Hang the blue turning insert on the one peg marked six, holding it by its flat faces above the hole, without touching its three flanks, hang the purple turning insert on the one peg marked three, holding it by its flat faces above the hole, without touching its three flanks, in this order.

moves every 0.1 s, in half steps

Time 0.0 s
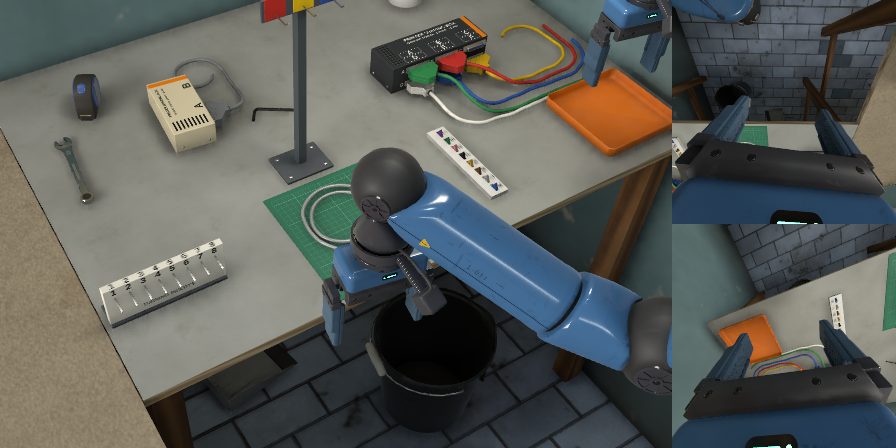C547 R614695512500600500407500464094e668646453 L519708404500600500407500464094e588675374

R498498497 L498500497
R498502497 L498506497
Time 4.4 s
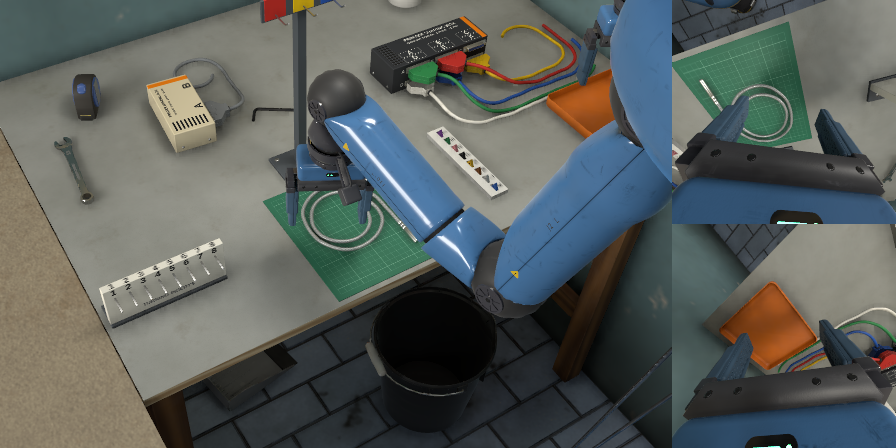C547 R625721542500600500400500494094e658672470 L506733472496600504401496490094e561702417

L575492543508484503500
L588492549506484502500
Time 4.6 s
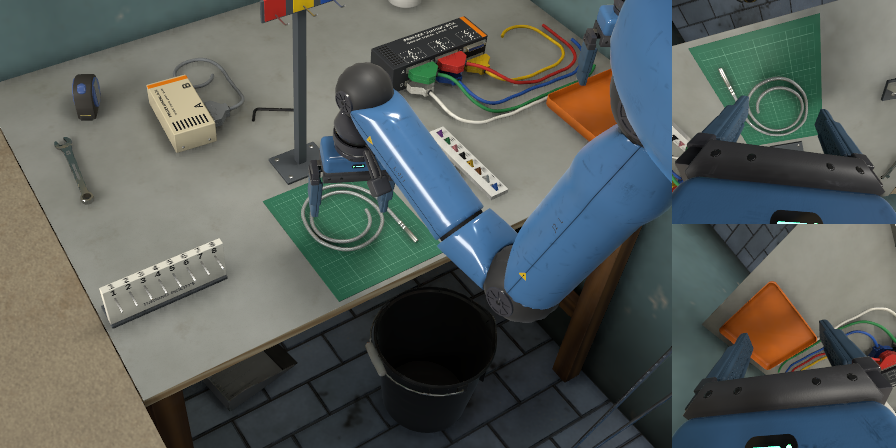C547 R625721542500600500400500494094e658672470 L515733477494600506401495484094e565703416

L593492552507484500500
L593492552508482498500
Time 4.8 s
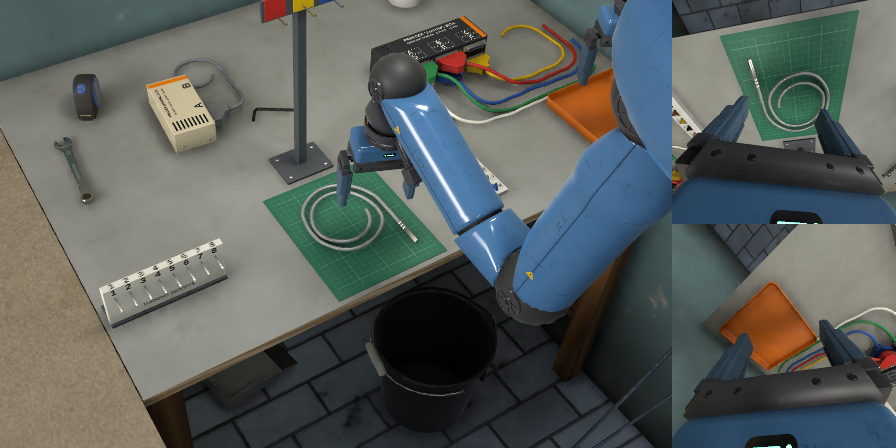C547 R625721542500600500400500494094e658672470 L526732483493599508403495477087e569703416

L593496552508480496500
L594498550504482493460
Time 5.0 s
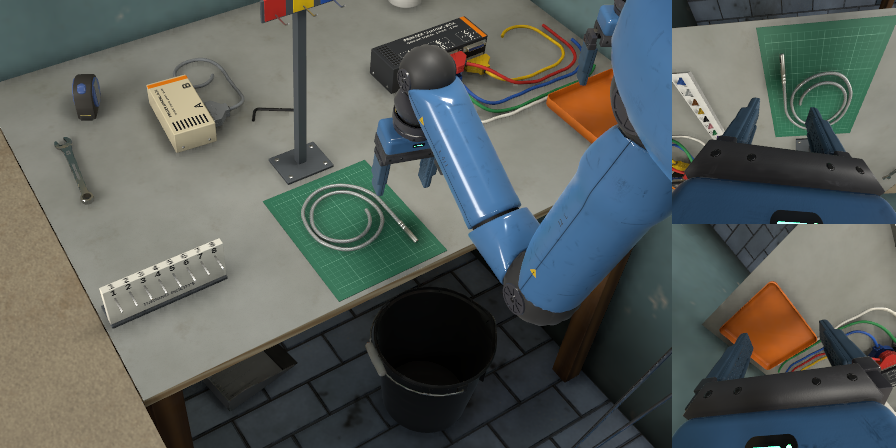C547 R625721542500600500400500494094e658672470 L536731489494599510405497470058e572704416

L596502547500482493460
L597508545497482493500
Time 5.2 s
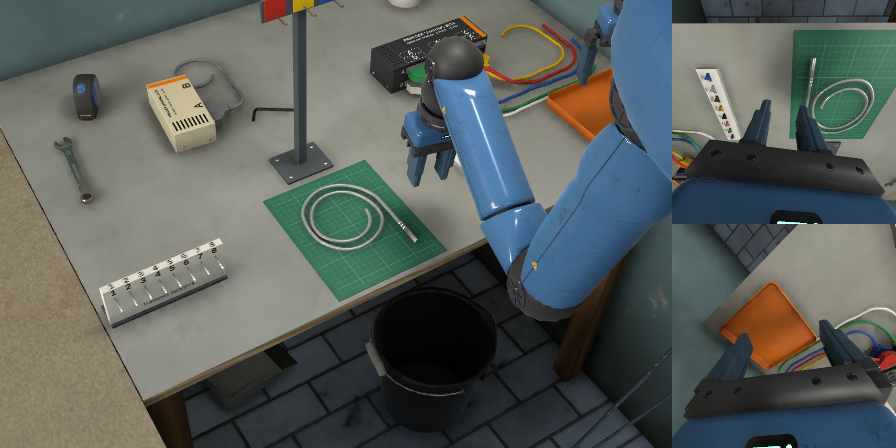C547 R625721542500600500400500494094e658672470 L544732492495599510406499465037e573703417

L597514543494482491500
L593518538491482492500
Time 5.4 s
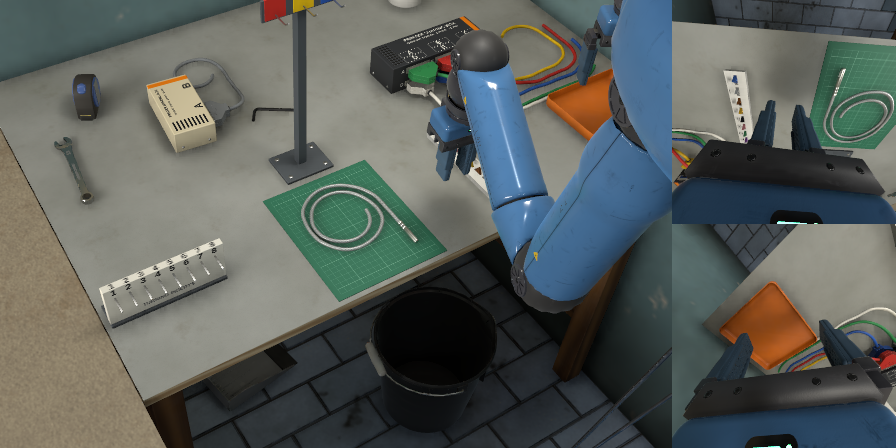C547 R625721542500600500400500494094e658672470 L557734498498600506410501457025e575703420

L586520533490484493500
L573520527491486496500
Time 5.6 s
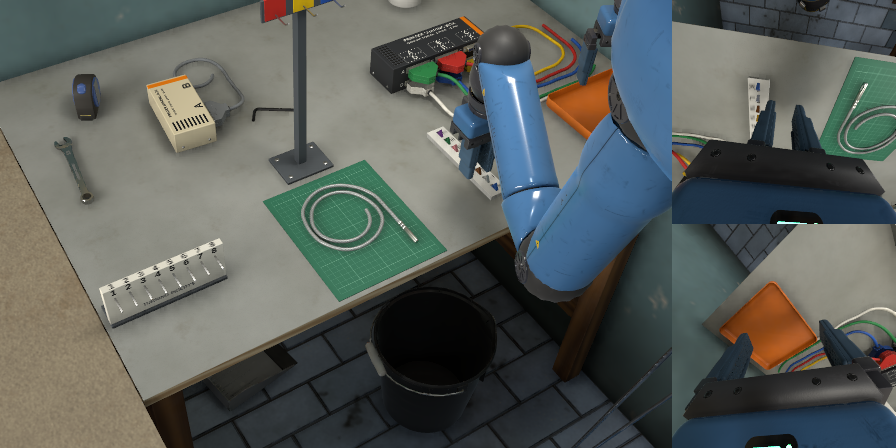C547 R625721542500600500400500494094e658672470 L564735501499600503412500453025e577702424

L560518521494488498500
L544514517497494498500
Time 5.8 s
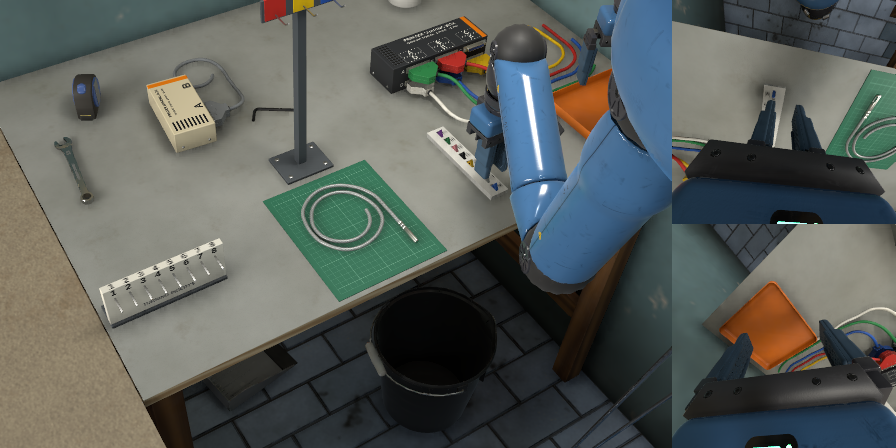C547 R625721542500600500400500494094e658672470 L571738503499600500414499448025e578701426

L531510511
L517504507
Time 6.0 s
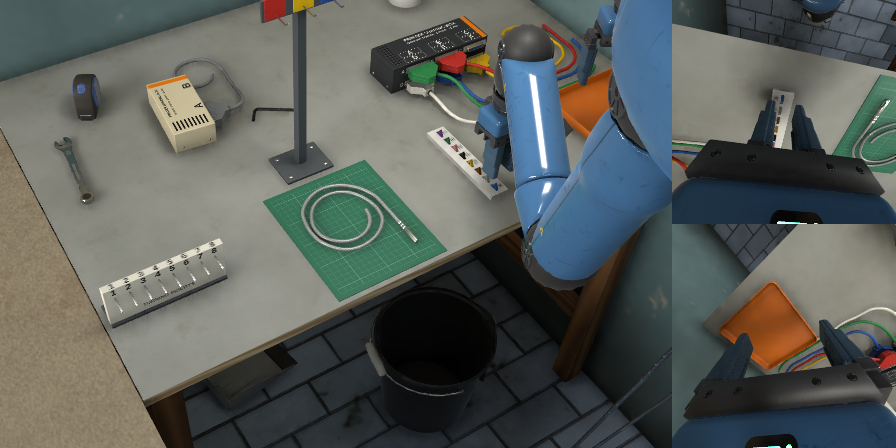C547 R625721542500600500400500494094e658672470 L576739505500600499415499448025e579701428

hold
hold
hold
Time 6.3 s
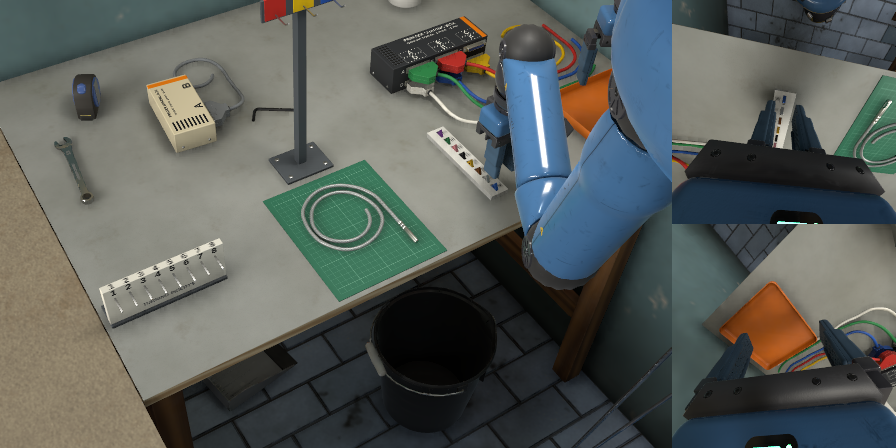C547 R625721542500600500400500494094e658672470 L576739505500600500415500448025e579701428

hold
L500514500
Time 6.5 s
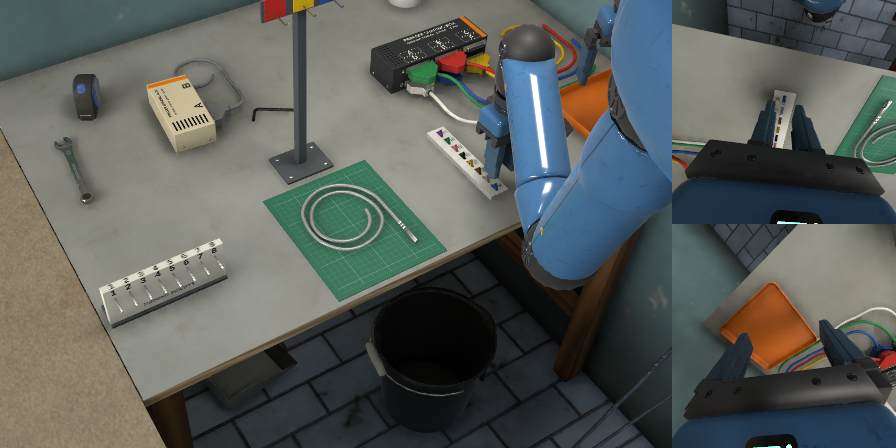C547 R625721542500600500400500494094e658672470 L576739505500600500415500448025e579701428

L500528500
L498532499
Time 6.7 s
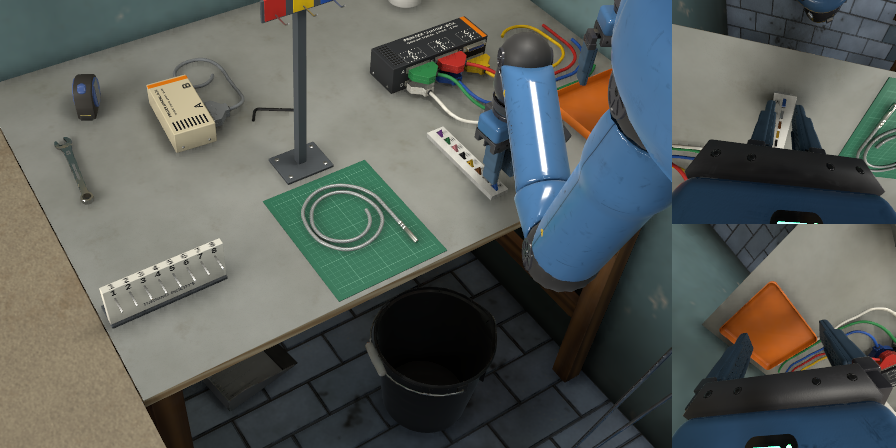C547 R625721542500600500400500494094e658672470 L576743505500600500414500448025e579701427

L500528500
L500524500
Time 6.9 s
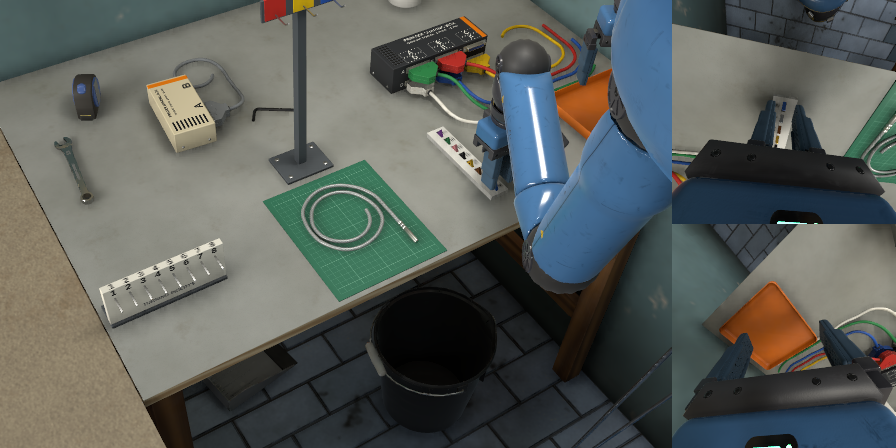C547 R625721542500600500400500494094e658672470 L576746505500600500415500448025e579701427

L500516500
L500508500
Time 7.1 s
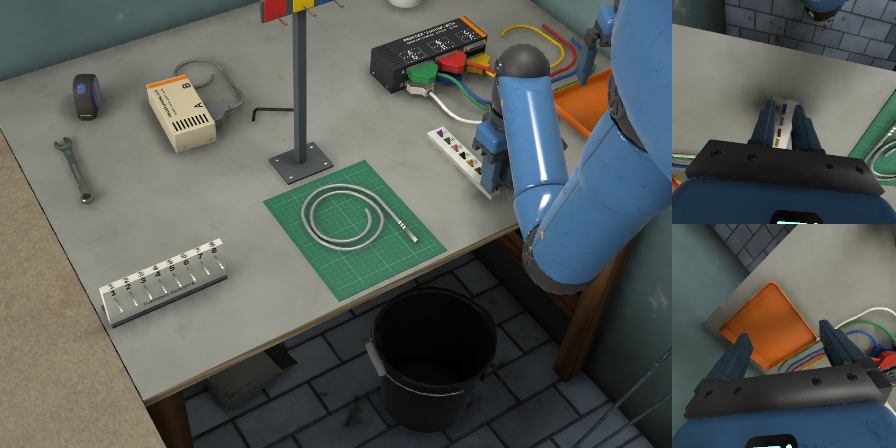C547 R625721542500600500400500494094e658672470 L575748505500600500414500448025e579701426

L500502500
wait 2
L500498500502500501474
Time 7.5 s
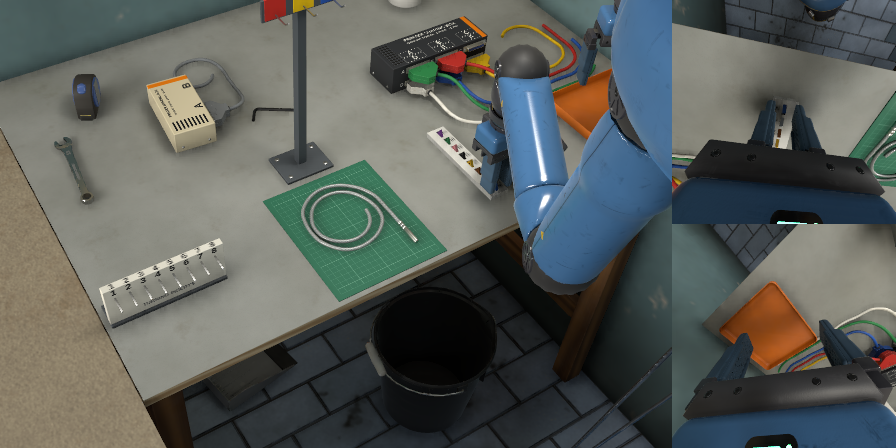C547 R625721542500600500400500494094e658672470 L575748505500600500414500448025e579701426

hold
hold
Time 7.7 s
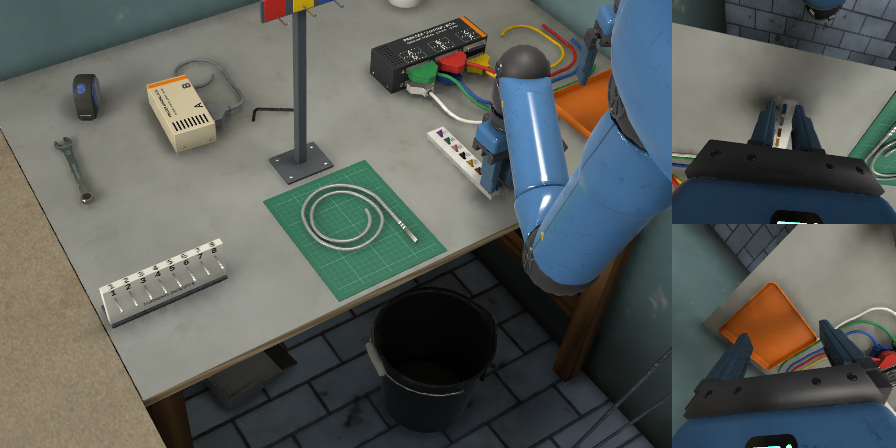C547 R625721542500600500400500494094e658672470 L575748505499600500415500448025e579702426

hold
hold
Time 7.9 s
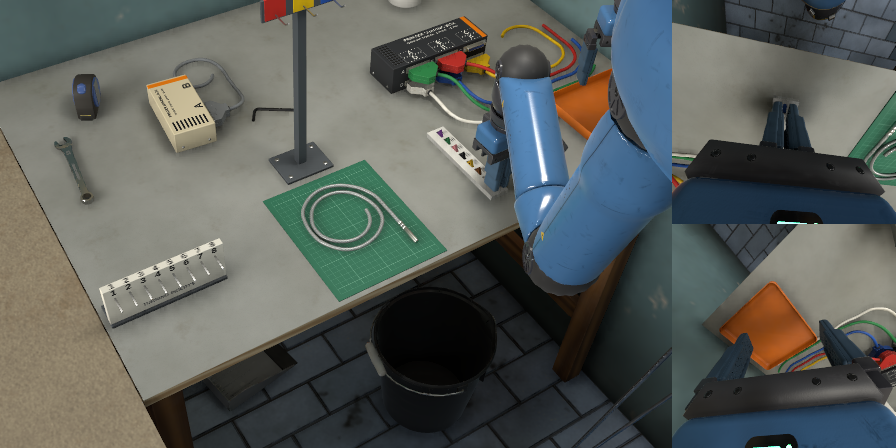C547 R625721542500600500400500494094e658672470 L575748505499600500415500448008e579702426

hold
hold
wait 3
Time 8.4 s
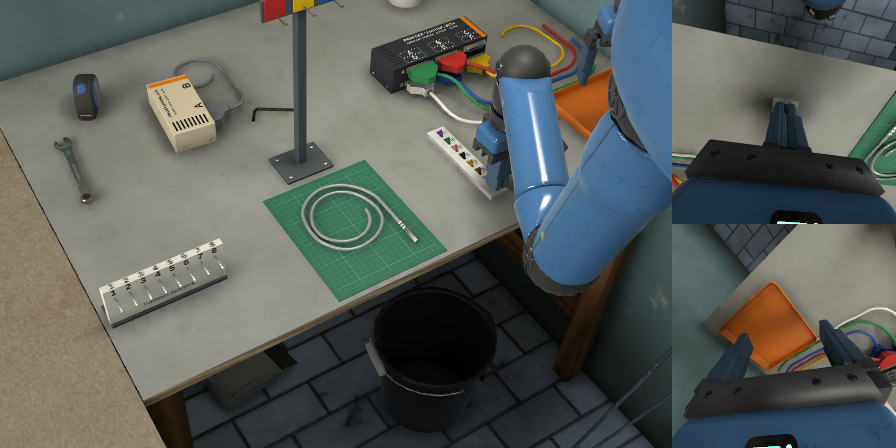C547 R625721542500600500400500494094e658672470 L575748505499600500415500448004e579702426

L501484498
L499466497500498500500
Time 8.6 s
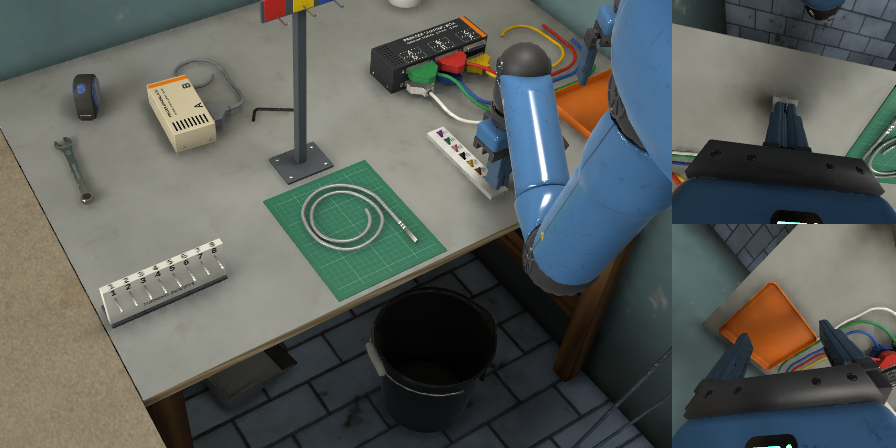C547 R625721542500600500400500494094e658672470 L576745505499600501415500448004e579702426

L490450493501492498500
L477440487503484499500
